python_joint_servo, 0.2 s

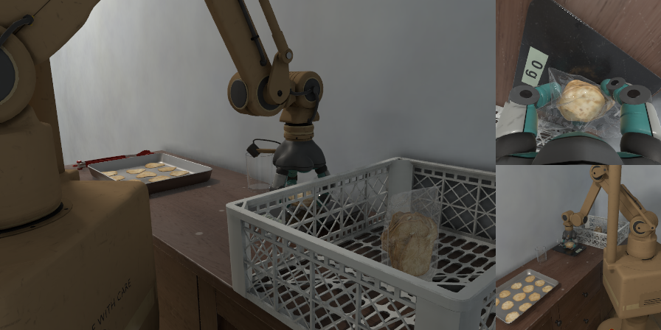R joints -43 47 152 0 90 -2, 415 358 50, 0 0 -100, 71 71 0, 66, tips 0 -37 119, 39 23 120, -41 24 120. Torso joints 118. Camera 407 -448 308, -12 97 -23, 99 11 -3
arm.servo_j([-0.750, 0.815, 2.645, -0.001, 1.572, -0.037])
arm.gripper.move(0.066)
arm.move_thumb(0.000, -0.037, 0.119)
arm.move_index(0.039, 0.023, 0.120)
arm.move_middle(-0.041, 0.024, 0.120)
torso.move(0.118)

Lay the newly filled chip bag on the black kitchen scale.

arm.servo_j([-0.750, 0.828, 2.654, -0.001, 1.572, -0.037])
arm.gripper.move(0.055)
arm.move_thumb(0.000, -0.042, 0.121)
arm.move_index(0.036, 0.021, 0.121)
arm.move_middle(-0.037, 0.022, 0.121)
